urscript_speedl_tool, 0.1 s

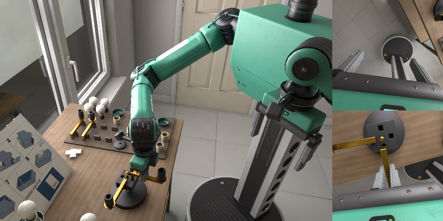R -47 707 564, 1 100 0, 32 0 95, 11. L 260 397 406, 0 100 0, -54 0 84, 110. Base. Camera 840, 2 60 80, 100 -4 0

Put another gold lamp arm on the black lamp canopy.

speedl(in_tool([0.005, 0.012, 0.000, 0.00, 0.00, 0.00]), a=5) # right
rq_move(254) # right
speedl(in_tool([0.000, 0.000, 0.000, 0.00, 0.00, 0.00]), a=5) # left
rq_move(0) # left
set_base([0.000, 0.000, 0.00])
